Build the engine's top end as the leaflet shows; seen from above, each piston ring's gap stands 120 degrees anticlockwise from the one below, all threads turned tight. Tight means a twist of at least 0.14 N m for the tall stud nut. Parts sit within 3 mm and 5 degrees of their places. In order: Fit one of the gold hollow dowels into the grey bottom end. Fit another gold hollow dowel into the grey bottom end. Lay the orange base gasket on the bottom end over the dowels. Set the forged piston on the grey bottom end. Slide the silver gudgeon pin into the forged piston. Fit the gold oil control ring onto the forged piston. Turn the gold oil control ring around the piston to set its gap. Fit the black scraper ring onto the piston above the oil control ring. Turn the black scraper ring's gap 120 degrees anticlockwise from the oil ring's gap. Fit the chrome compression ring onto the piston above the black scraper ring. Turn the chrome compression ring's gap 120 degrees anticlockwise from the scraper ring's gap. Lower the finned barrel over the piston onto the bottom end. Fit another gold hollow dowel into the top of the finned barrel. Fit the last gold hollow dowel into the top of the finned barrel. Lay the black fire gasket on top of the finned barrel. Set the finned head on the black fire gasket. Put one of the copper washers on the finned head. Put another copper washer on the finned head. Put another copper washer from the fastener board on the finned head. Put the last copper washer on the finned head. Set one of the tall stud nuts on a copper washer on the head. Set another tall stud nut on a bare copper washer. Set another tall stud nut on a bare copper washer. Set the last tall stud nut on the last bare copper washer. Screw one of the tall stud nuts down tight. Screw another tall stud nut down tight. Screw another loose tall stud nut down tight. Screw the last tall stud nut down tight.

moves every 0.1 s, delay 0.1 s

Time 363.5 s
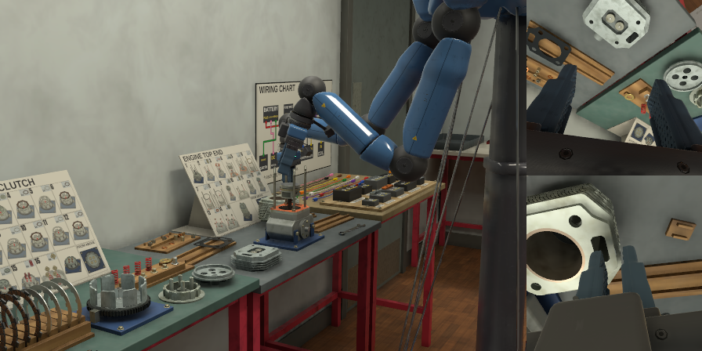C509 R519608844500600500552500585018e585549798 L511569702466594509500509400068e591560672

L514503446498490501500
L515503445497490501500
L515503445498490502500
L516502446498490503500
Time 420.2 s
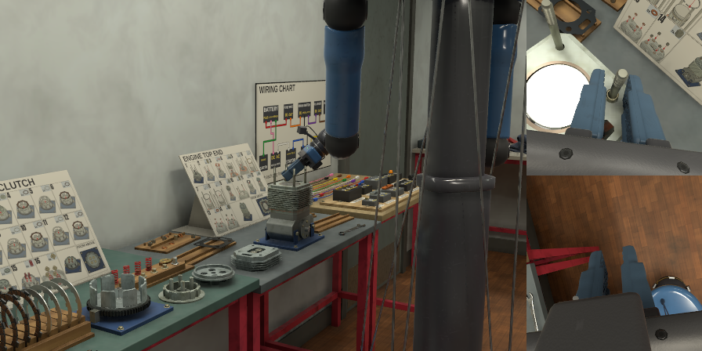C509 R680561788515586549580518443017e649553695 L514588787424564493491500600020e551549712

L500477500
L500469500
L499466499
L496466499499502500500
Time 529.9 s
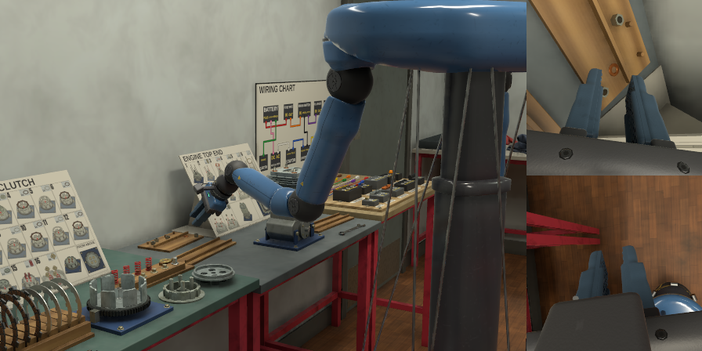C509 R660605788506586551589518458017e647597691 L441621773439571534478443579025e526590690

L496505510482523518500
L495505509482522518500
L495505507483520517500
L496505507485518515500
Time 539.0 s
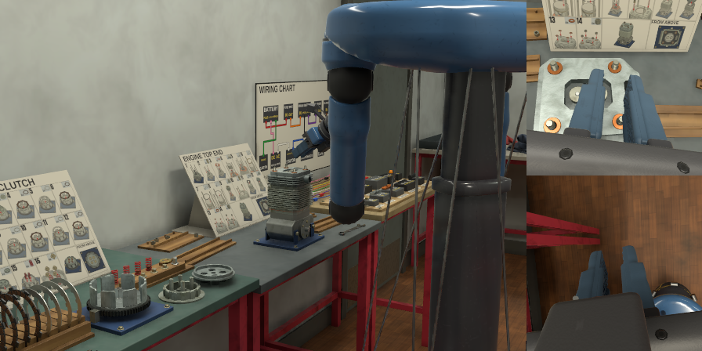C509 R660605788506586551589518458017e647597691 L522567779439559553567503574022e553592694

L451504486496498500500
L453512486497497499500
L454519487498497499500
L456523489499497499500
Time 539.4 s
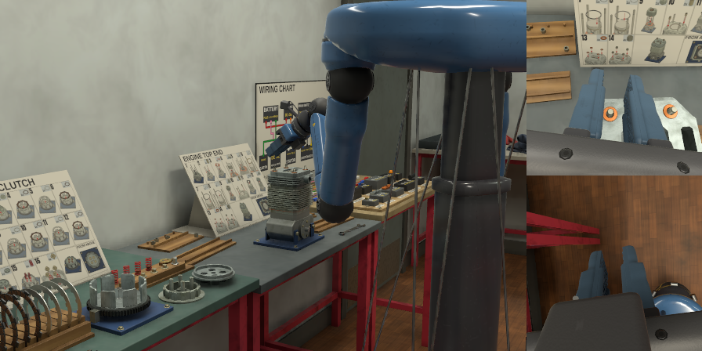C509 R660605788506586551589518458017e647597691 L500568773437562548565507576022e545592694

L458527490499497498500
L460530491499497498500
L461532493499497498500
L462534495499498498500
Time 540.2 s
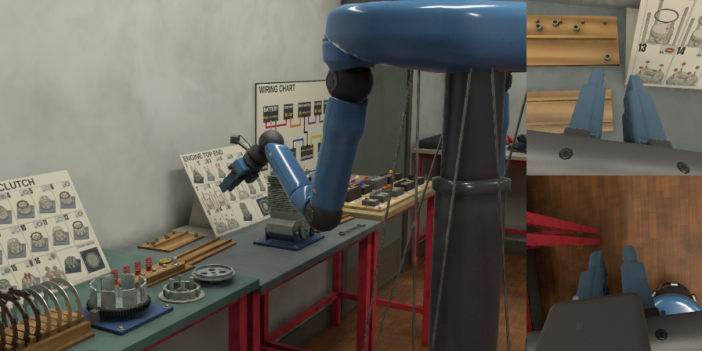C509 R660605788506586551589518458017e647597691 L465596767438567541559505581022e537594683

L471540511500497497500
L474540515501497498500
L478537518501497498500
L482532519501497498500
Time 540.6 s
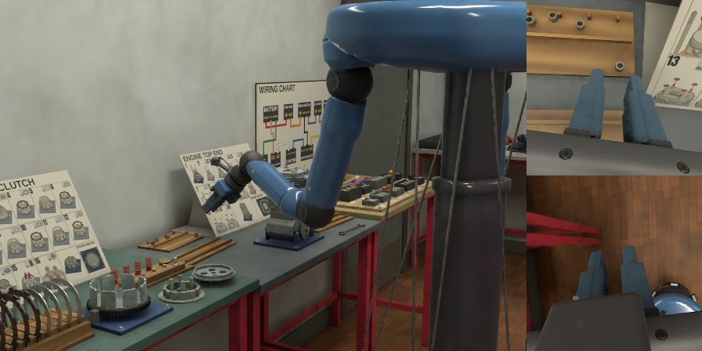C509 R660605788506586551589518458017e647597691 L453611771439570538555503583022e532593686

L488524517
L494516513500499500500
L499507508
hold
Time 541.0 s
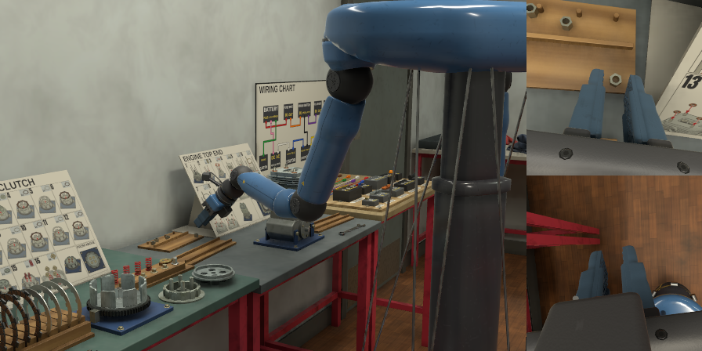C509 R660605788506586551589518458017e647597691 L445625778439571536552500585022e527589692

hold
hold
L494505504501500499500
L489510507
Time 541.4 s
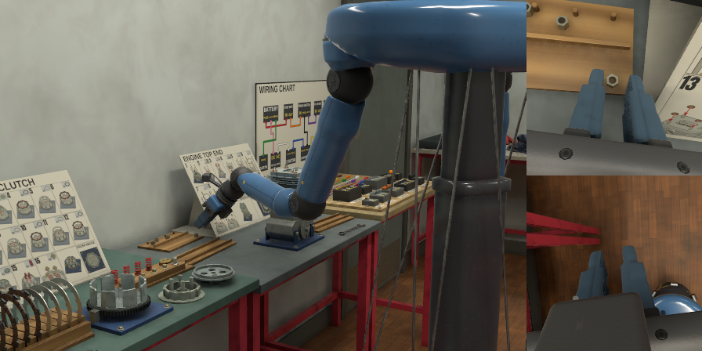C509 R660605788506586551589518458017e647597691 L445626779439571536552501585022e527589693

L489512507
L492512506
L495512503
L498509501
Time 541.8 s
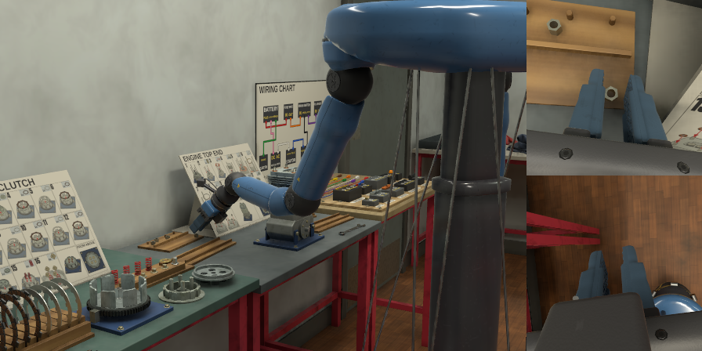C509 R660605788506586551589518458017e647597691 L441630782440571537552499586022e524587696

L500505500
hold
L500500500
L500500500500500500478
hold
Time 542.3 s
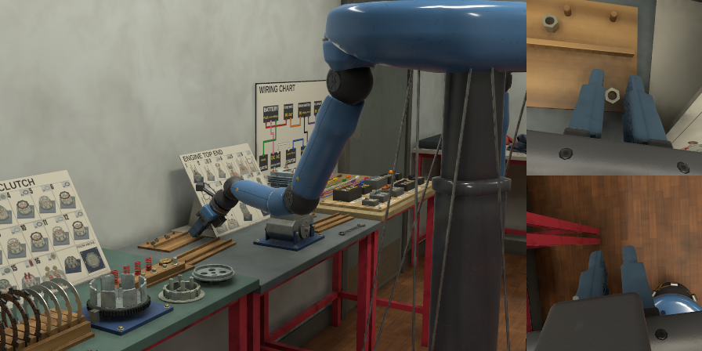C509 R660605788506586551589518458017e647597691 L440634782440571537552499585022e523586697

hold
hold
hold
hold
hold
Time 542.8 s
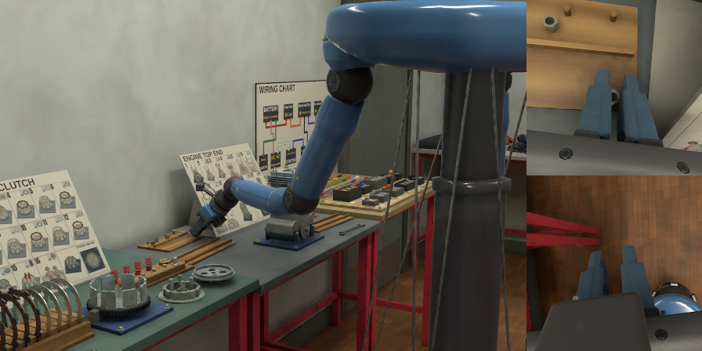C509 R660605788506586551589518458017e647597691 L440634782440571537552499585012e523586697

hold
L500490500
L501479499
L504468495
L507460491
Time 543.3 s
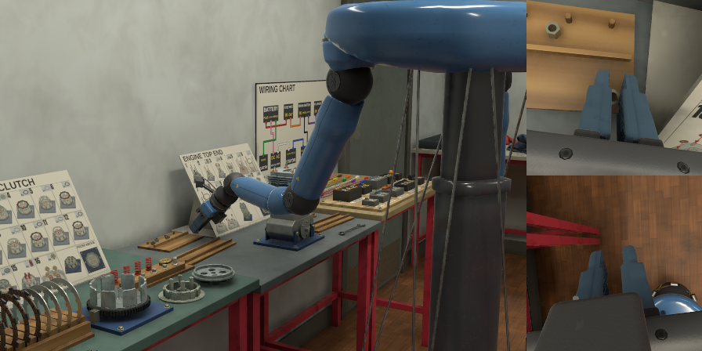C509 R660605788506586551589518458017e647597691 L440629782440571537552499586012e524586696

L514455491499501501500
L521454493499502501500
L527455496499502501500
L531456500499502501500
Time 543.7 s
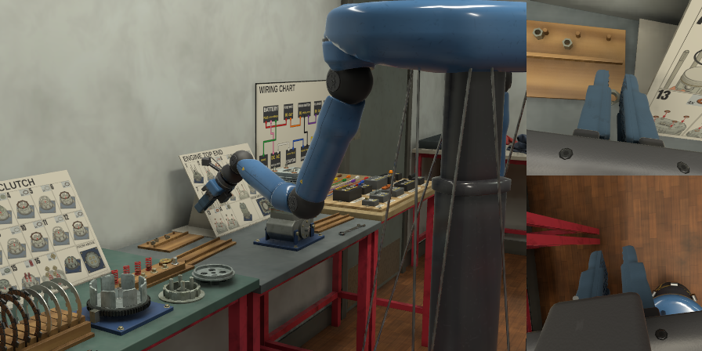C509 R660605788506586551589518458017e647597691 L447610779440570538553500585013e527589693

L534459503499503501500
L537461504499503501500
L539463506499503501500
L540465508499503501500
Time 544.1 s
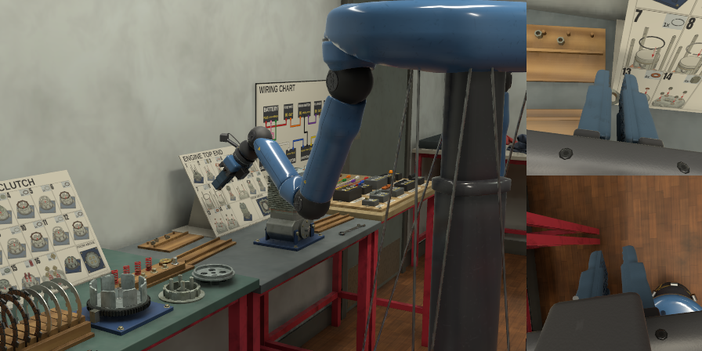C509 R660605788506586551589518458017e647597691 L462592779440570539557502582012e531589695

L542468508499503501500
L544469509500504501500
L545471511500504500500
L546473511500503500500
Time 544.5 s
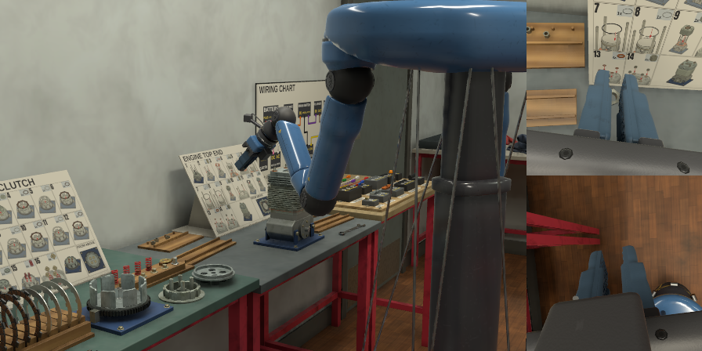C509 R660605788506586551589518458017e647597691 L480577783441569542561504579012e536588700

L546476511500503499500
L546480511500503498500
L542486510501503498500
L537493507501503498500
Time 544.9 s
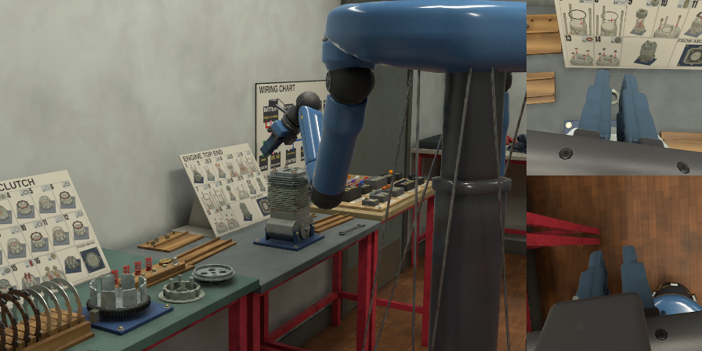C509 R660605788506586551589518458017e647597691 L501566788444570545565503576012e542584708

L527504503501503498500
L517514499501502498500
L507518498
L501516498500501499500
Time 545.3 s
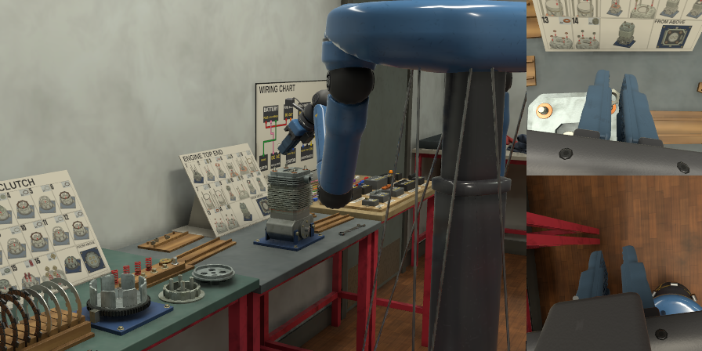C509 R660605788506586551589518458017e647597691 L513567790447570548567500574012e547585707

L499510499
hold
L500500500
hold
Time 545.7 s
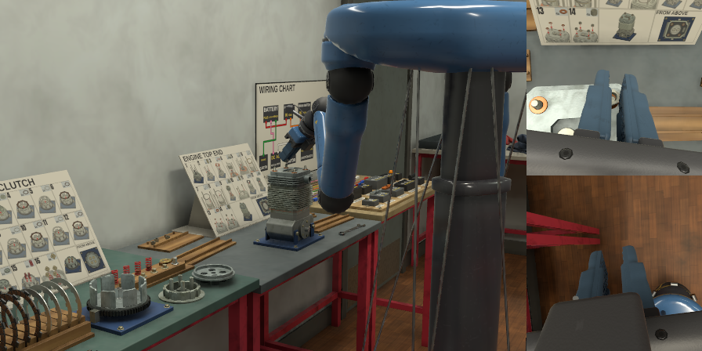C509 R660605788506586551589518458017e647597691 L514572789449571548568499573012e547587704

L500500500
L500502501
L500504501
L500503501
L500502500
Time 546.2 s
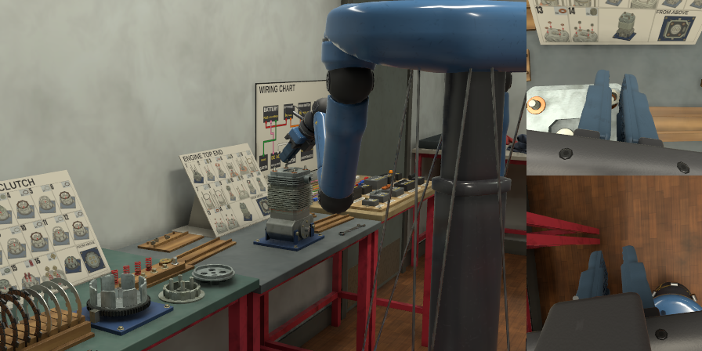C509 R660605788506586551589518458017e647597691 L514573789449571548568500573012e547587704

L500504500
L500507500
L500506500
hold
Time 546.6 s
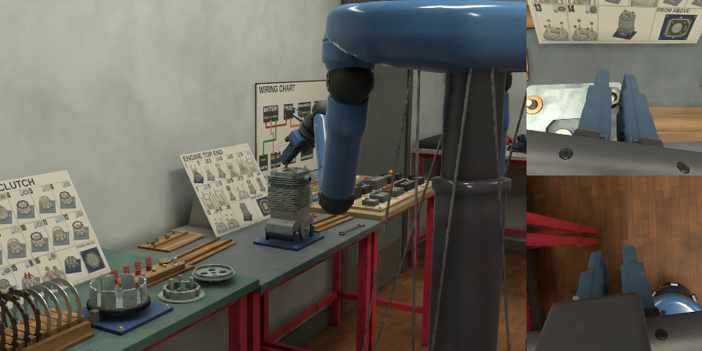C509 R660605788506586551589518458017e647597691 L514575790449571548568499573012e547588703

hold
L500500500500500500510
hold
hold
hold
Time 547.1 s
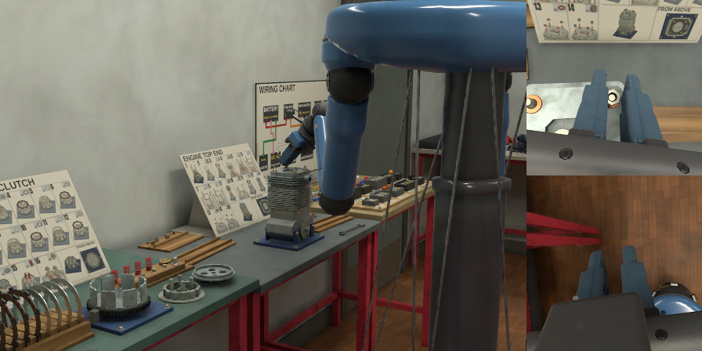C509 R660605788506586551589518458017e647597691 L514576790449571548568500573022e547588702

hold
hold
L501494500502497498500
L501488499505493494500
L499488498510486488500
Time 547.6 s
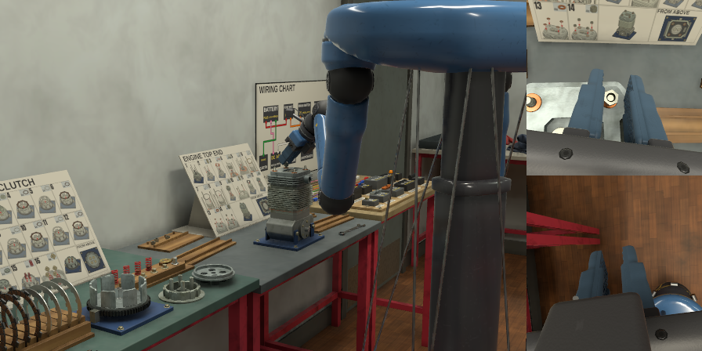C509 R660605788506586551589518458017e647597691 L514575790449571548567498574022e547588703

L497491497513479484500
L494494496515476481500
L492497496516476480500
L488499495515475480500
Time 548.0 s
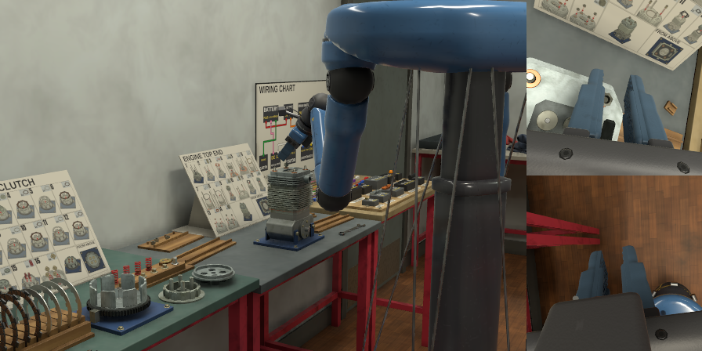C509 R660605788506586551589518458017e647597691 L512571788452574548534466587022e546586706

L486500493515475481500
L484502492515475481500
L482504492514474480500
L479506492514474480500
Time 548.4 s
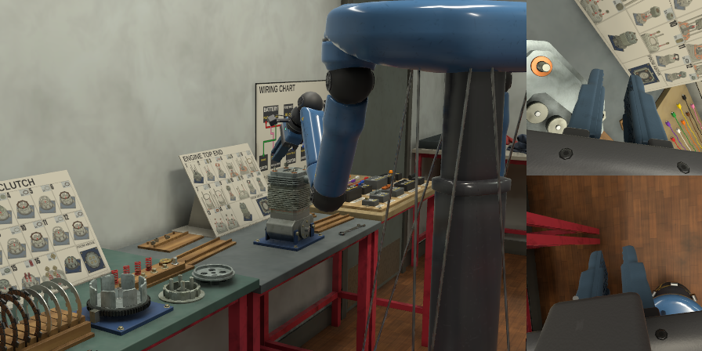C509 R660605788506586551589518458017e647597691 L505571785456576548487442581022e542586705

L478507491514474481500
L476509490514474481500
L475510490513474480500
L474511490513474480500
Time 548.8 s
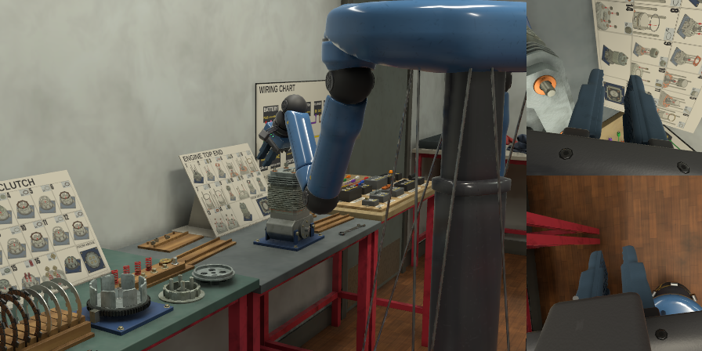C509 R660605788506586551589518458017e647597691 L495575781460579548441439552022e537587702

L473511490513474481500
L473512490513474481500
L472514490512473480500
L471514490512473480500
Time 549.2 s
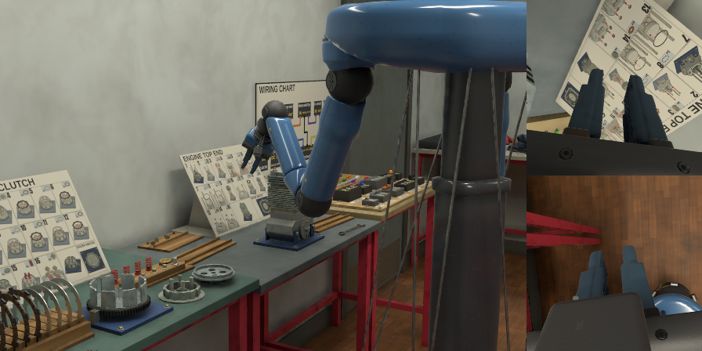C509 R660605788506586551589518458017e647597691 L483581776465580548411455510022e532588697

L471514490512473481500
L471515490512473481500
L470515491512473480500
L470516491511473480500
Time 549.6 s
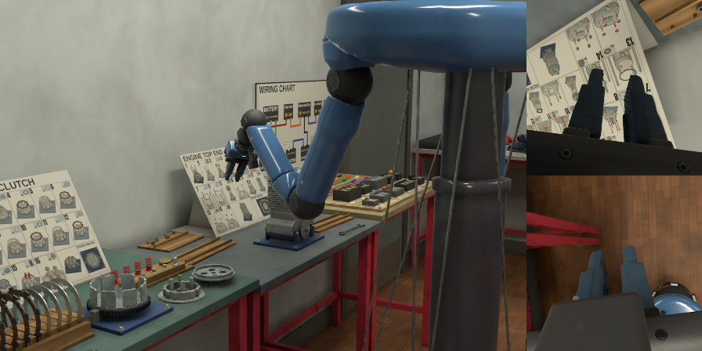C509 R660605788506586551589518458017e647597691 L470587772469581550407486466022e527589693

L471516491511473481500
L471516491511473481500
L471516491511473480500
L472516492511473480500
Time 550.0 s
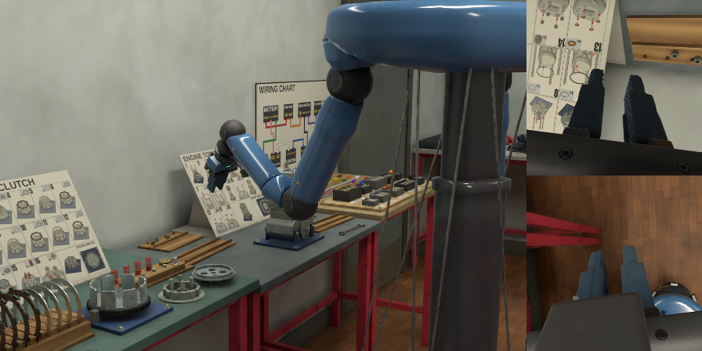C509 R660605788506586551589518458017e647597691 L458594768472581551426516434022e522589690

L472516492511473481500
L473516493510473481500
L473516493510473480500
L474516493511473480500
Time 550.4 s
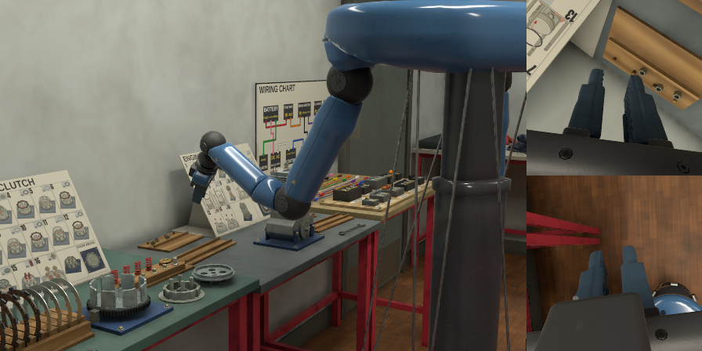C509 R660605788506586551589518458017e647597691 L446601765475580554468546417022e517587688

L475515494511473480500
L476515495510473480500
L477515496510473480500
L478514496510473480500
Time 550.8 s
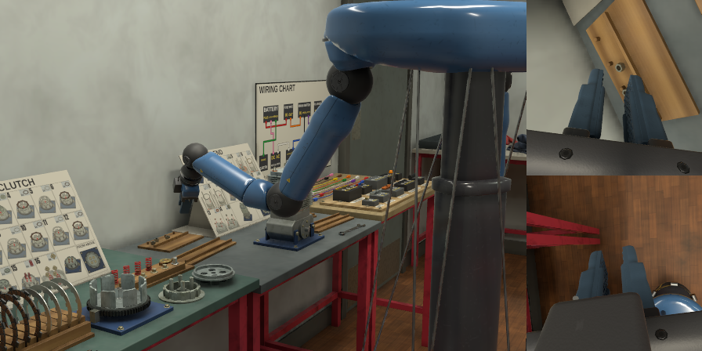C509 R660605788506586551589518458017e647597691 L433609762477579557526562426022e512585686

L479514496510473480500
L481514497510473480500
L482513498511474480500
L483513499511474480500
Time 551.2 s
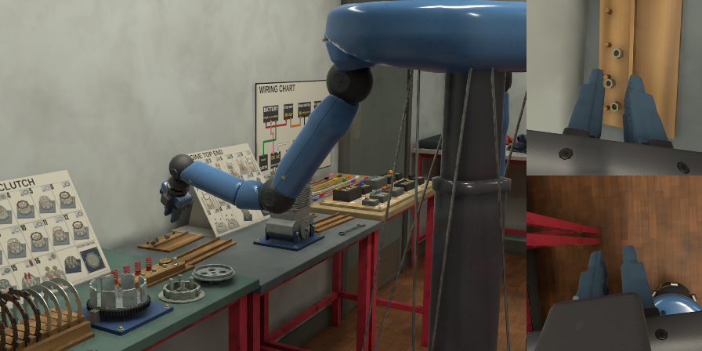C509 R660605788506586551589518458017e647597691 L424616761477576560570556456022e507583686

L485512500510473480500
L486511500510473479500
L488510501511474480500
L490509502510476482500
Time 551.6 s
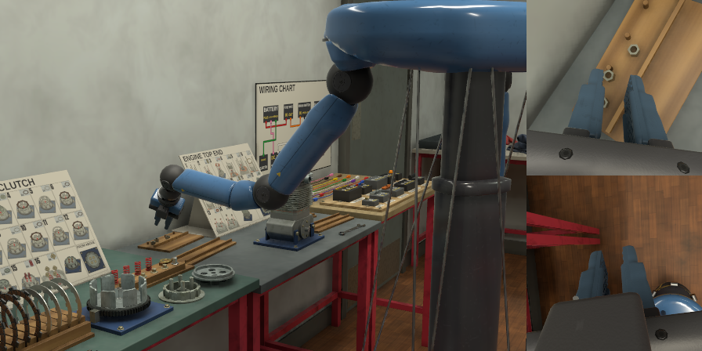C509 R660605788506586551589518458017e647597691 L417621761475574563594533498022e503580686

L493508502509479483500
L495506502508483486500
L496504502506487490500
L497503501504490492500
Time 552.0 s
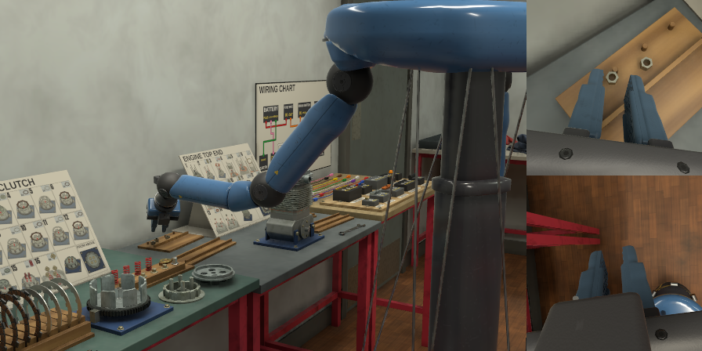C509 R660605788506586551589518458017e647597691 L414625762473571565595508530022e501579686

L498502501503493494500
L499501501502496497500
L500500500
hold
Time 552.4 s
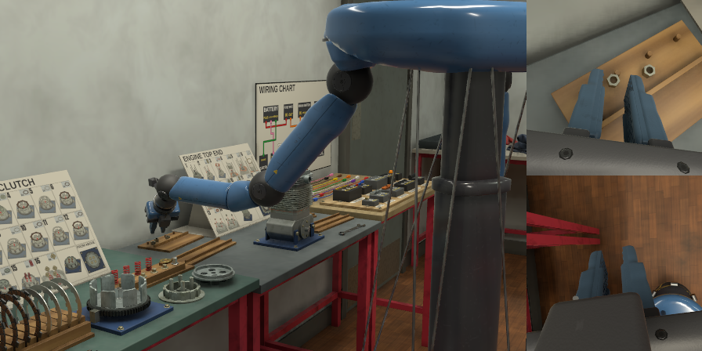C509 R660605788506586551589518458017e647597691 L413626762473570566592500539022e500578687

hold
L498505506
L496510513
L496511513499500500500
L497512510
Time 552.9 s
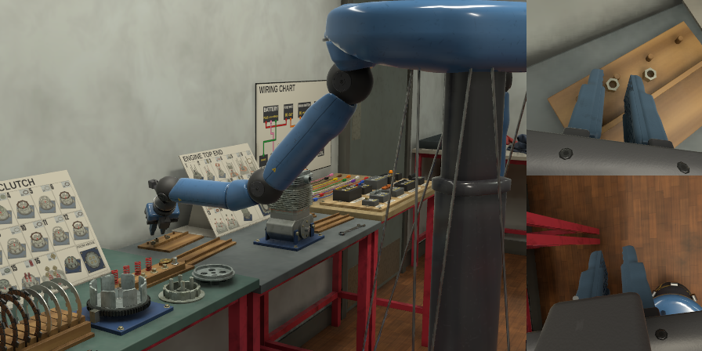C509 R660605788506586551589518458017e647597691 L412628765473570566592500539022e498576689

L498511506
L500510502
L500505500
L500502500
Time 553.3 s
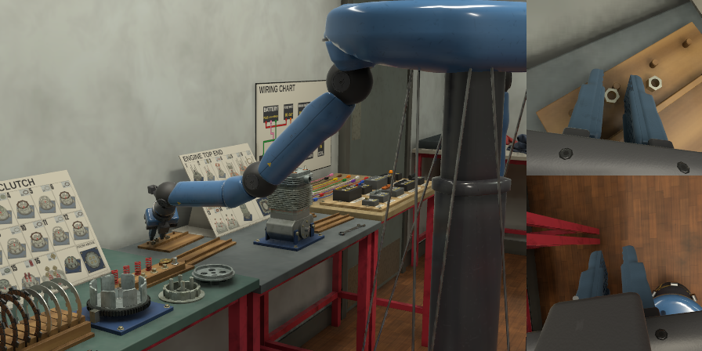C509 R660605788506586551589518458017e647597691 L411633768473571565592500539022e495573691

hold
L500500500500500500478
hold
hold
hold
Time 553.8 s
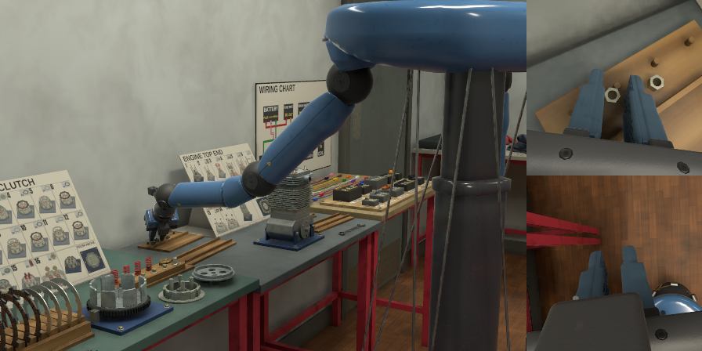C509 R660605788506586551589518458017e647597691 L411634768472571565592500539022e495573692

hold
hold
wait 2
L501489500
L503478499500501500500
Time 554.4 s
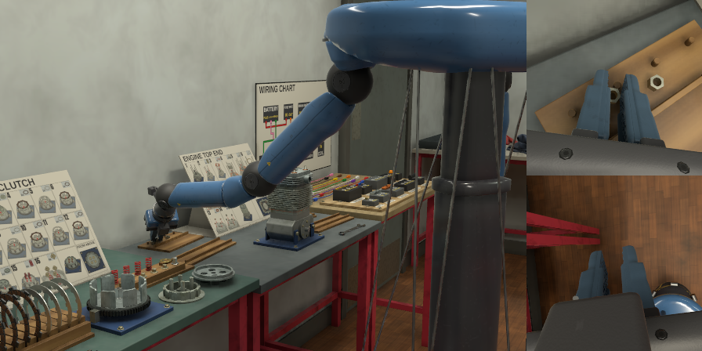C509 R660605788506586551589518458017e647597691 L411634768472571565592500539014e495573692

L512470497501504500500
L524465495502507500500
L535463494501508499500
L542463495501508499500
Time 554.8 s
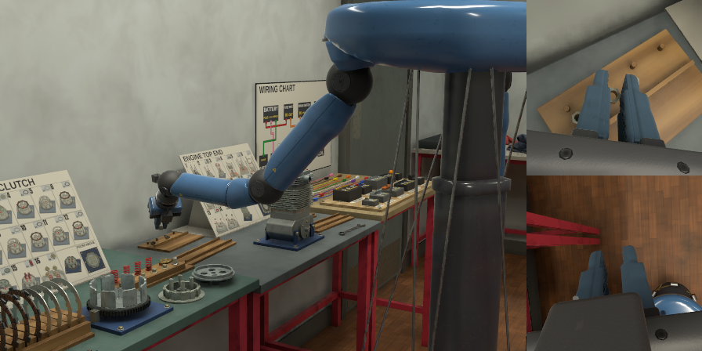C509 R660605788506586551589518458017e647597691 L415624767475570567594500535014e501578688

L545465497501508499500
L546467498500507499500
L547468498500506500500
L548469498500506500500
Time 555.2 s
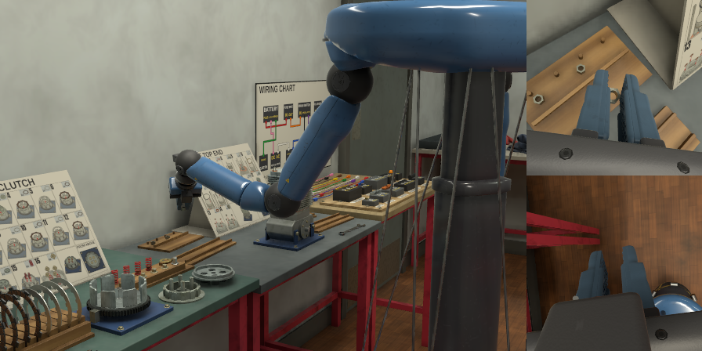C509 R660605788506586551589518458017e647597691 L436606765484570570597499524014e511586684

L549469499500506499500
L549470500500505499500
L549472500500505499500
L550472500500505500500
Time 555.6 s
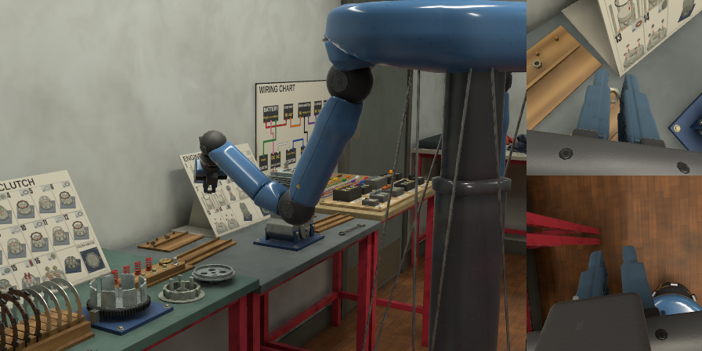C509 R660605788506586551589518458017e647597691 L457592764489570571599499516014e520590682

L550473500500505500500
L551474500500504499500
L551474501500504500500
L552476501499505500500
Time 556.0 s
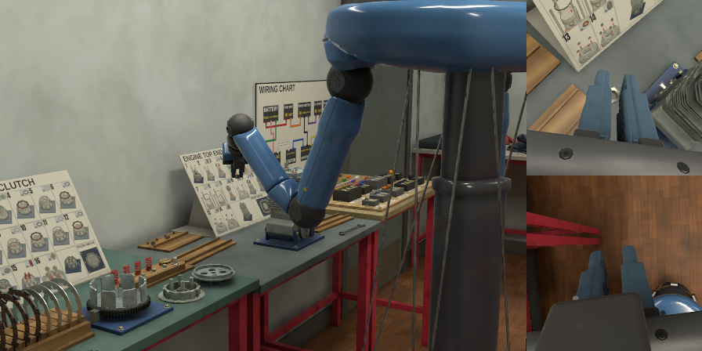C509 R660605788506586551589518458017e647597691 L479580764493570571599499510012e527592682

L553478501499505500500
L553479501500504500500
L550483501500504500500
L546489501499504500500
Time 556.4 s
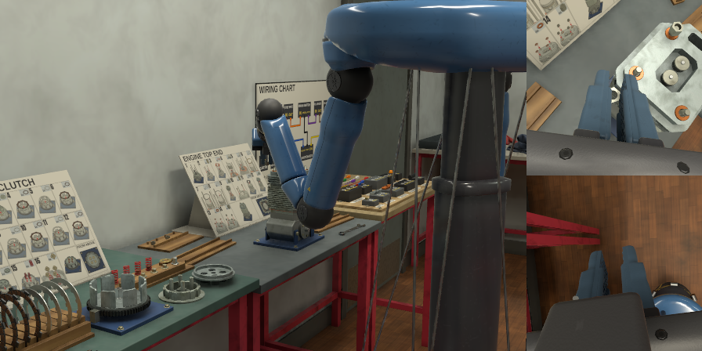C509 R660605788506586551589518458017e647597691 L502570764497570571600500504012e532593685

L539498501500504500500
L530506501500504500500
L517512501
L506515500
